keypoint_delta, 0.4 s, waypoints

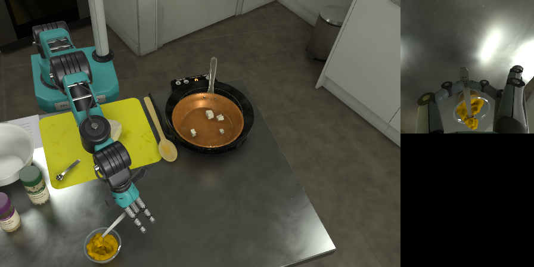R -116 1028 527, 14 98 -10, 75 -17 -63, 6, tips 0 -13 108, 19 77 116, 0 8 109, -19 80 114. Camera 2001, 7 78 62, 100 -9 0

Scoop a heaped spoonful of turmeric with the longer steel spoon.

R503498512465499492461506504t500502499i500503497m500497498r500501499
